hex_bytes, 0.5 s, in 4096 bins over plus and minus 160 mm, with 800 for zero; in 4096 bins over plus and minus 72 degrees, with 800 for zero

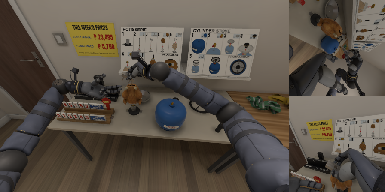R -80 302 510, -69 69 21, 9 -21 97, 17, tips 17 31 124, 24 63 126, 6 62 124, -10 43 55, -22 42 51. L -153 291 433, 89 -44 -10, -45 -83 -32, 96, tips 15 9 124, 24 -102 125, 6 -102 125, -10 -41 66, -21 -39 59. Base. Head -10 41. Camera 670, 0 66 76, 100 0 0

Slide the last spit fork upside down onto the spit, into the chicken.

712A1C9388F061B883FAC8008008008008008008008008008008008008008008008047FF7FF800800800007800800800800800800800800800800800800800800800800800800800800
